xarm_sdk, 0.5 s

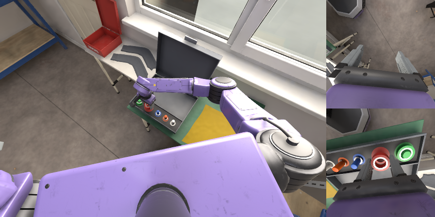R 456 13 67, 0 0 -100, 72 69 0, 49. L 266 556 347, 0 0 -100, 0 100 0, 94. Base. Head -11 66. Camera 109 -12 763, 40 -8 -91, -20 -98 0
right.set_servo_cartesian([456.5, 12.7, 66.8, 179.9, -0.2, 133.9])
right.set_gripper_position(445)
left.set_servo_cartesian([266.0, 556.4, 347.2, 180.0, 0.0, 180.0])
left.set_gripper_position(850)
base.move(0.0, 0.0, 0.0)
head.move(-11.4, 66.0)

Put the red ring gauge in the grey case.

right.set_servo_cartesian([456.2, 12.0, 52.7, 179.8, -0.1, 133.9])
right.set_gripper_position(353)
left.set_servo_cartesian([265.9, 556.4, 347.2, 180.0, 0.0, 180.0])
base.move(-0.2, 0.0, 0.0)
